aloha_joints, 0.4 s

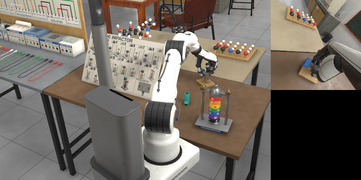R joints -29 63 48 -54 59 57, 831 321 71, 0 0 -100, 91 -41 0, 19, tips 22 45 176, 34 85 178, 9 86 178, -14 57 88, -30 57 79. Torso joints 513. Base. Camera -704 -715 1083, 57 63 -52, 71 -70 -7
[-0.506, 1.104, 0.841, -0.942, 1.035, 0.996, 0.14, 0.022, 0.045, 0.176, 0.034, 0.085, 0.178, 0.009, 0.086, 0.178, -0.014, 0.057, 0.088, -0.030, 0.057, 0.079, 0.513, 0.000, 0.000, 0.000]

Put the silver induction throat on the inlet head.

[-0.505, 1.064, 0.854, -0.932, 1.056, 0.960, 0.03, 0.023, 0.061, 0.171, 0.032, 0.075, 0.175, 0.009, 0.078, 0.175, -0.014, 0.058, 0.082, -0.030, 0.058, 0.074, 0.513, 0.000, 0.000, 0.000]
